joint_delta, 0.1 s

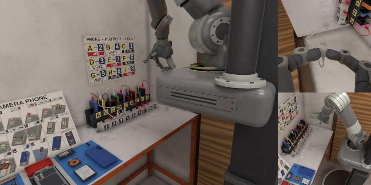R joints -45 31 -81 139 -106 -20 102, 440 -272 1123, 28 -43 -86, 94 -6 33, 8, tips 0 -19 158, 30 126 155, 0 13 160, -30 126 156. Torso joints 904. Base. Camera -153 535 1267, 68 -68 -27, -72 -70 -4

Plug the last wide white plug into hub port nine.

R447545419467411405568492t500513492i500500500m500480487 B500500500
